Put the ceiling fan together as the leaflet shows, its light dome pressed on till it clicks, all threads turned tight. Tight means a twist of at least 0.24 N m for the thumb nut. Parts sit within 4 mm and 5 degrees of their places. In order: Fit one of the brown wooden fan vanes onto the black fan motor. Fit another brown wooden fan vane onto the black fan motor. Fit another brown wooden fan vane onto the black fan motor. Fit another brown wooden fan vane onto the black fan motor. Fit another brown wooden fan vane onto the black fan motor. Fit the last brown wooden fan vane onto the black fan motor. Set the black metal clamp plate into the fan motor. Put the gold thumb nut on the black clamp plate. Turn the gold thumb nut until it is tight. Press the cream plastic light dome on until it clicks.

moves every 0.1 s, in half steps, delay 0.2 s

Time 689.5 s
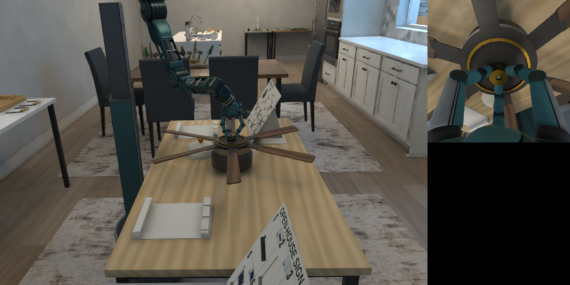C522 R513643626500600500402500479028t500478652i519511652m481511652e452586670

R502502499498596501500t500515493i482490490m520488489
R502500499499562498500t500513494i485491492m517489491
Rt500512495i486492493m516490492
R502502499500504500500t500514494i483490491m518489490
Ri484491492m518489491
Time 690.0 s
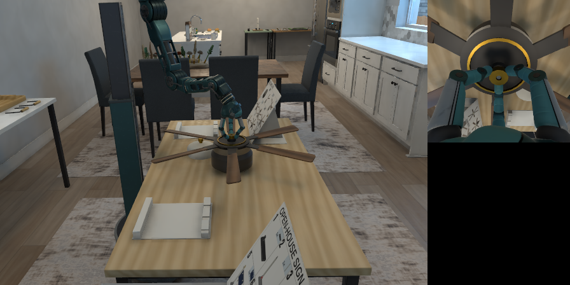C522 R513643626500600500413500549028t500478652i520511652m480511652e449590679

Rt500515493i482490490m520488489
Rt500496499i500500499m502499498
Rt500491499i506503499m494503499
Rt500491499m495503499
Rt500493500i506503499m494503499
Rt500500501i503502501m497502501
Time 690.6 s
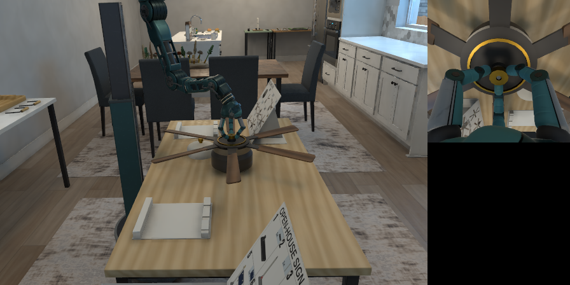C522 R513643626500600500414500550037t500472651i522513651m477513651e449591679

R498502501i501500501m499501501
Rt500503501i499500501m501500501
Ri499499501
hold
hold
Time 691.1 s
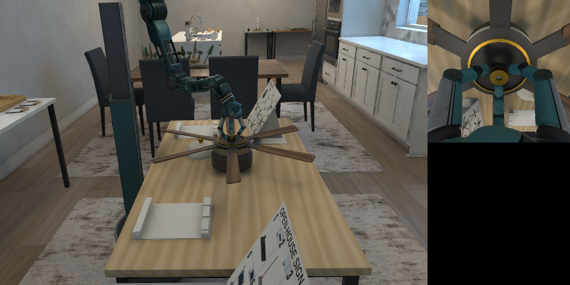C522 R513643626500600500414500550042t500471652i526515652m474515652e449590679

hold
hold
hold
R498502501
hold
R498502501
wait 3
R500502500500460500500
R500502500500418500500
R502502499500398500500
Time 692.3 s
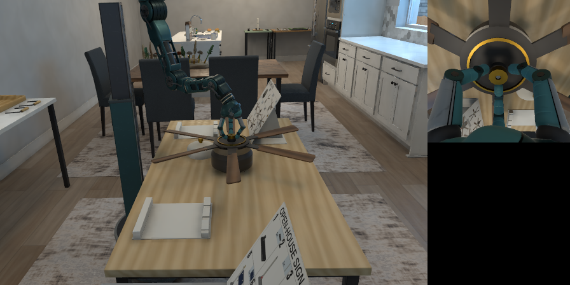C522 R513643626500600500414500550042t500471652i525515652m475515652e449591679

R502502499500396500500
R500502497500396500500
R500502497500398500500
R502502499502398499500
R502502499502396499500
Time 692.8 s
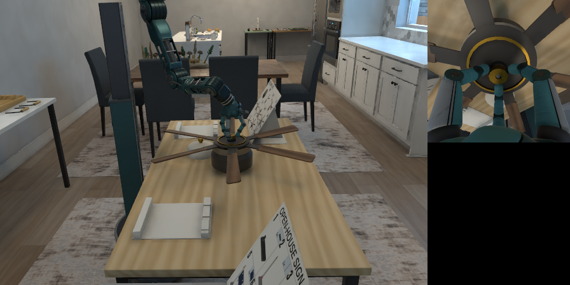C522 R513643627499600500405499469041t500471652i525515652m475515652e452586670

R502502499500398500500
R502502499500398500500
R503502500500396500500
R503500500500404500500
R501500502500438500500
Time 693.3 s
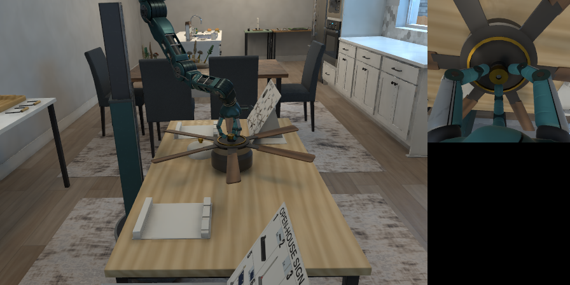C522 R513643626500600500468500405041t500471652i525515652m475515652e463575658

hold
hold
hold
hold
R503504497
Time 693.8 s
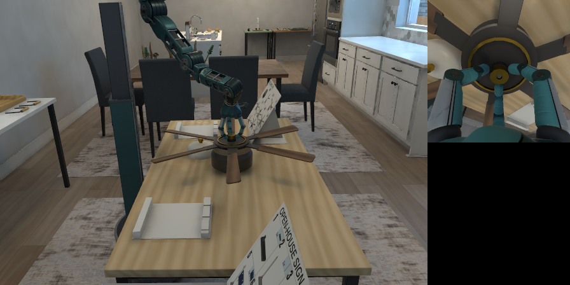C522 R513643627500600500514500401041t500471652i525515652m475515652e471566654

R505504496
R505504496
hold
hold
R498504501t500502500i498499500m502499500
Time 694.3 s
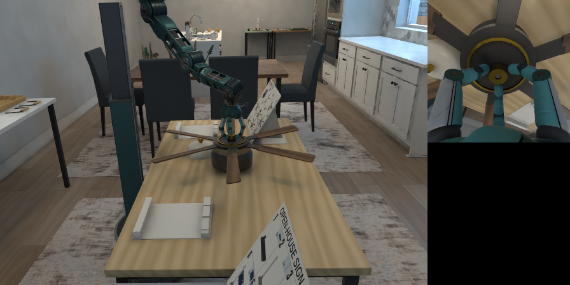C522 R513643626500600500513500401041t500471652i525515652m475515652e471565653

Rt500504500i496498500m503498500
Rm503498500
Rt500504500i496498500m503498500
Rt500504500i496498500m503498500
R500502500500506500500i501500500m503498500
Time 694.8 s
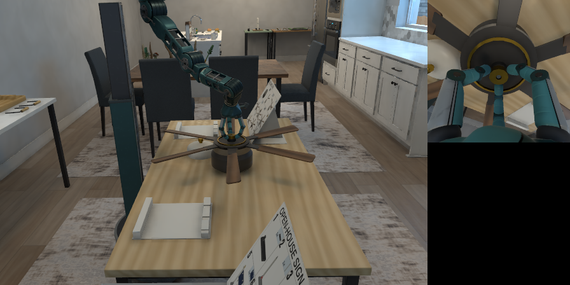C522 R513643627500600500513500401035t500474652i523513652m477513652e471566654

R500502500500540500500t500503499i495497498m503498499
R502504499500578500500t500509495i486492493m512493494
R500504500500600500500t500510495i485492493
R500502500502604499500t500512495i486492493m515492493
R500502500502604499500t500513495i485492493m515491493
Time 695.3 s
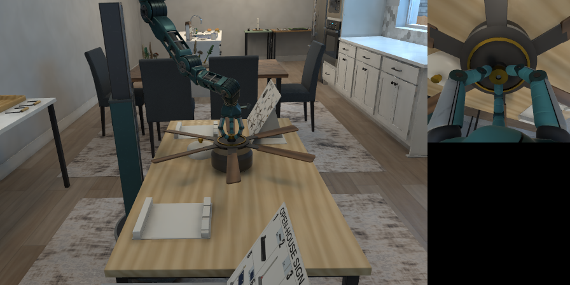C522 R513643626500600499485499401030t500477652i520511652m480512652e467571656

R500502500500602500500
R501502502500602500500t500515494i483490492m517490491
R501502502500600500500t500517492i481489490m519488489
R501502502499576498500t500515493i483490491m517489490
R503502500499550498500t500516492i481489489m519488489
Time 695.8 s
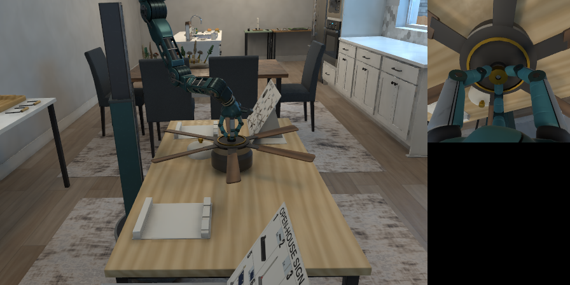C522 R513643626499600500412500452028t500477652i519511651m480511652e454584667

R503502500500538500500t500518492i479488488m521487488
R502502499500534500500m521487488
R502502499500534500500m521487488
R502502499498538501500m521487487
R502502499500562503500
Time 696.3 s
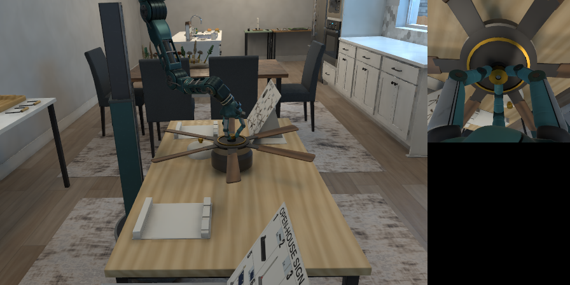C522 R513643627500600500400500500028t500477652i519511651m480511651e450589674

R502502499500580500500
R502502499499560498500t500518491m521487487
R500502500500490500500t500517492i478487487m521487488
hold
hold
